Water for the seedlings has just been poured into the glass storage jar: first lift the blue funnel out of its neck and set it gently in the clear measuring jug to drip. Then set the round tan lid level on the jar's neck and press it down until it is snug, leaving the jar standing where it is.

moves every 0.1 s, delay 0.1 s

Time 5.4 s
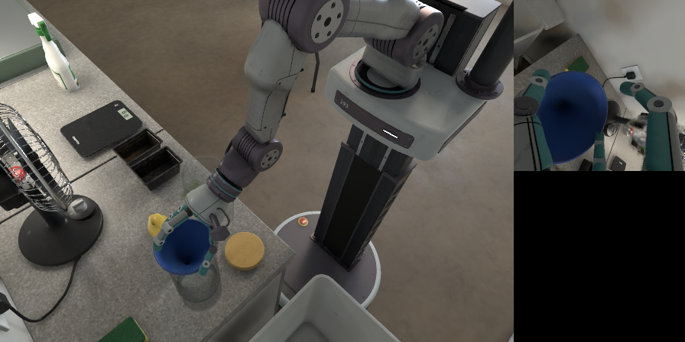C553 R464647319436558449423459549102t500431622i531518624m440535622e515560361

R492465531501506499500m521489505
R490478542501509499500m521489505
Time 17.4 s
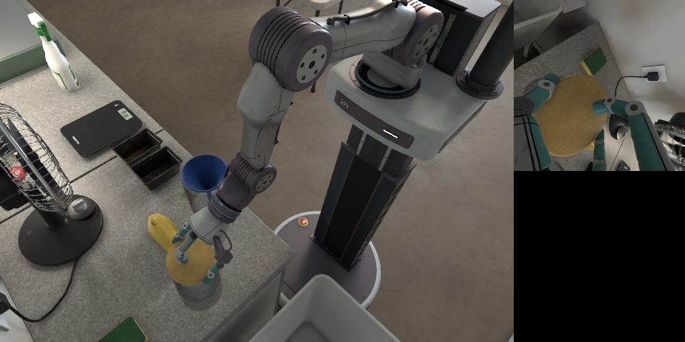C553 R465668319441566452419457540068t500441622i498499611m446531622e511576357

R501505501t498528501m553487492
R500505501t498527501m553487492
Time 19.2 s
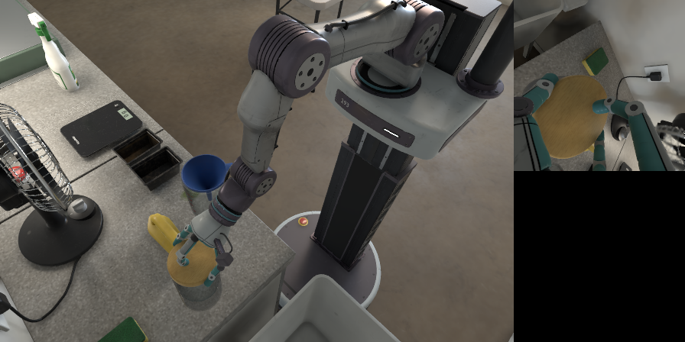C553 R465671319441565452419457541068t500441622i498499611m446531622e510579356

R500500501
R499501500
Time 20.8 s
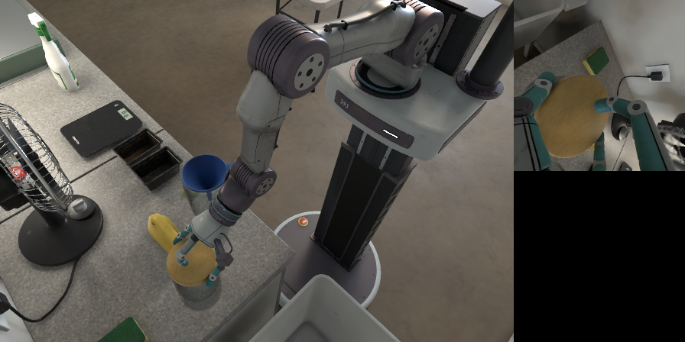C553 R465671319441566452419457541076t500436621i502501612m441534621e510578356

R500498501t500484494i557533507m484509490
R501491502t500495498i542524498m494504495
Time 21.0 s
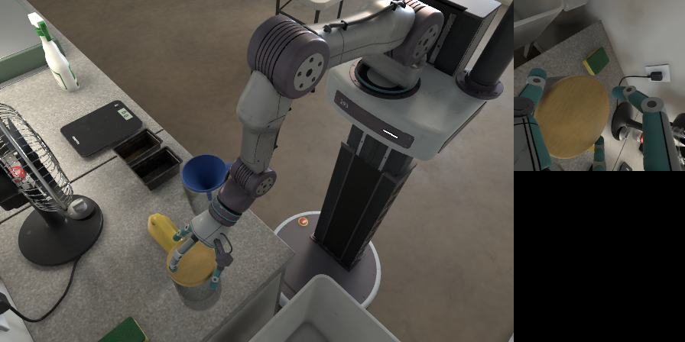C553 R465671319441566452419457541116t500425619i532519626m429541616e510578356

R502481503t500502502i522513494m503498502
R506468506i509505496m507496505
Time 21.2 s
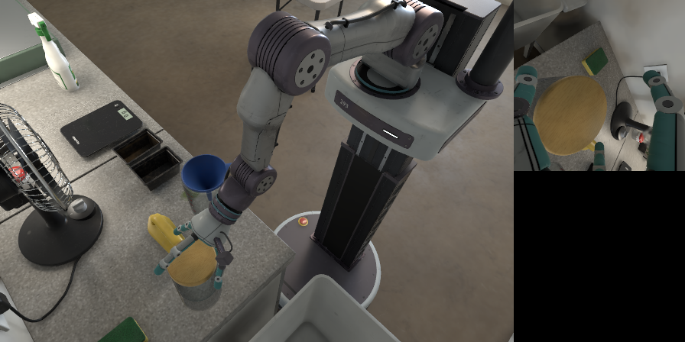C553 R465669319441566452419457541119t500420616i555532624m425543612e511577357

R509459509t500503502i504502498m508495506
R513456513m507496505
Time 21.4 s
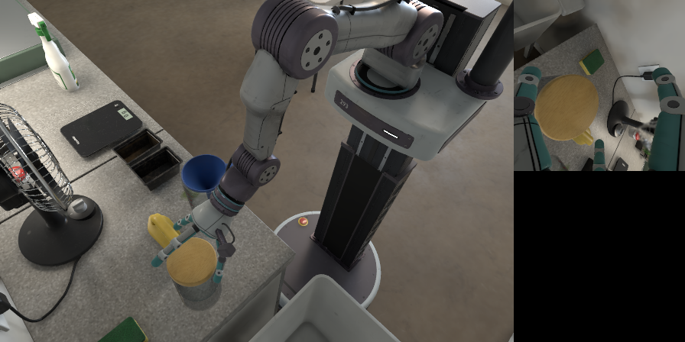C553 R467661320441565452419457541119t500423619i563537621m429541616e512571358

R516458515i501501499
R515467513
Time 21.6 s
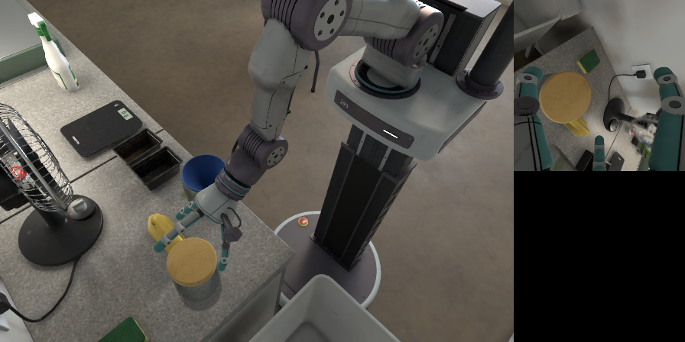C553 R470651323441565452419457541119t500424620i564537620m434538619e515562360

R511477510
R505488506
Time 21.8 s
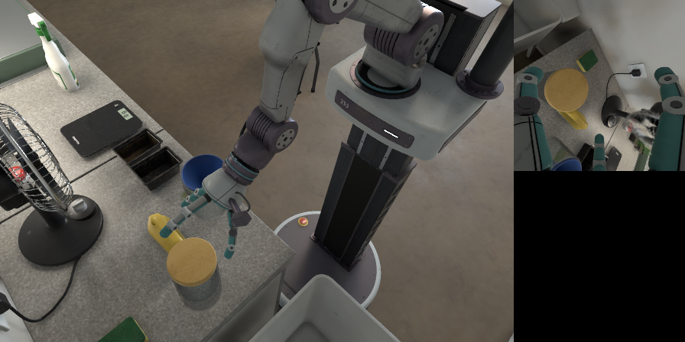C553 R473645325441565452419457541119t500425620i565537620m435538619e518554363

R501496503
hold
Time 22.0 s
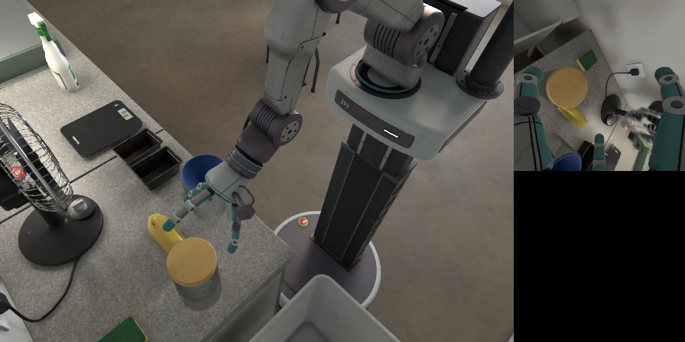C553 R474643326441565452419457541119t500425620i565537620m435538620e520551364

hold
hold
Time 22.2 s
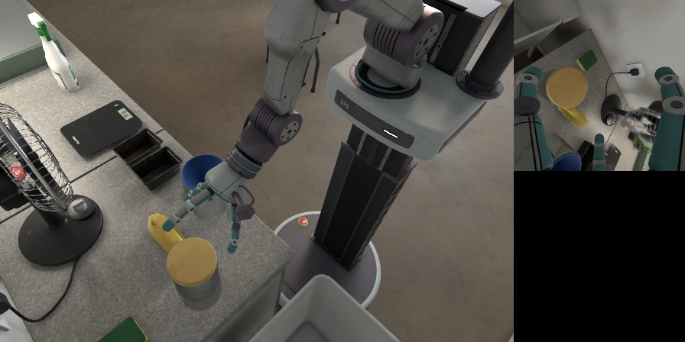C553 R474643326441565452419457541119t500425620i565537620m435537620e520551364

hold
R500499503
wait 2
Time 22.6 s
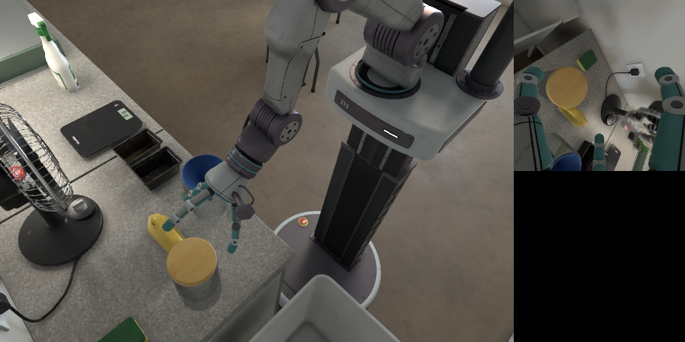C553 R474643326441566452419457541119t500425620i565537620m435537620e520551364

hold
hold
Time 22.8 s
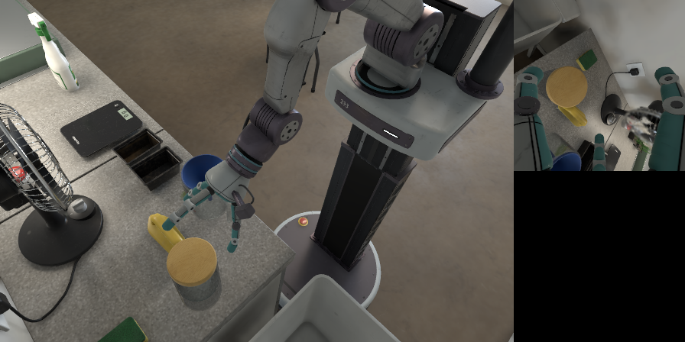C553 R474643326441565452419457541119t500425620i565537620m435537620e520551364

hold
hold
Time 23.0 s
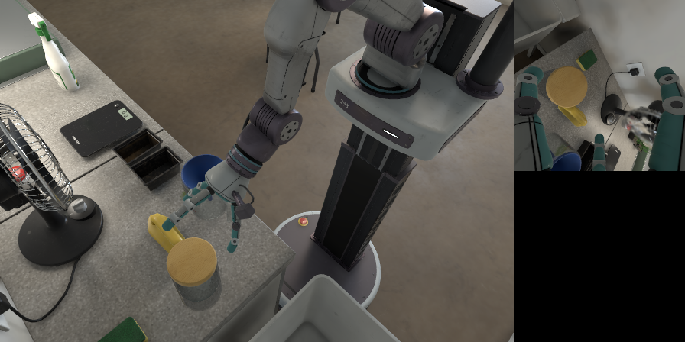C553 R474643326441565452419457541119t500425620i565537620m435537620e520551364

hold
hold
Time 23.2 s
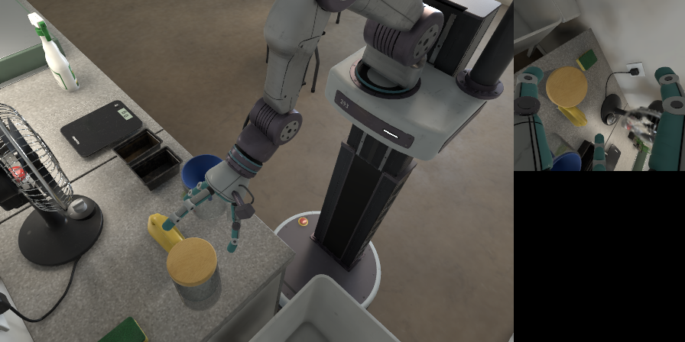C553 R474643326441565452419457541119t500425620i565537620m435537620e520551364

hold
hold
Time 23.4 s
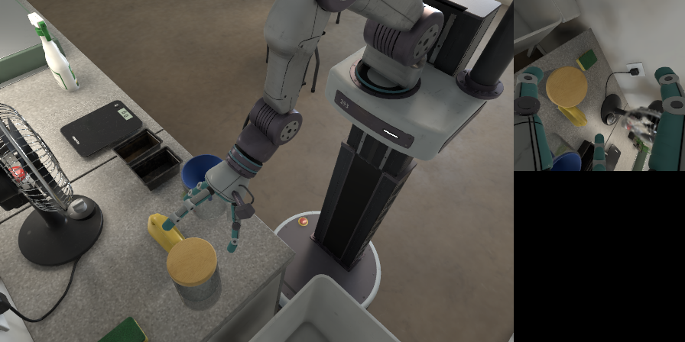C553 R474643326441565452419457541119t500425620i565537620m435537620e520551364

done
